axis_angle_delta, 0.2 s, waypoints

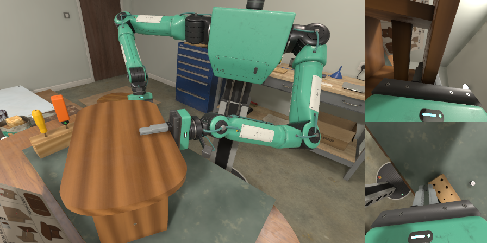R 368 -385 279, 19 24 -95, 73 -68 -2, 13. L 710 -154 471, 67 -74 0, 0 0 100, 18. Base. Camera 1054 76 772, -80 -29 -53, -38 92 6

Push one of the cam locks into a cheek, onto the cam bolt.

right position: 1.7 0.2 1.3; rotation: 0.43 -0.03 -0.90 16.6; gripper: 0.9
left position: -0.1 0.0 -0.6; rotation: -0.85 -0.51 -0.11 1.9; gripper: 0.0
base: 0.0 0.0 0.0
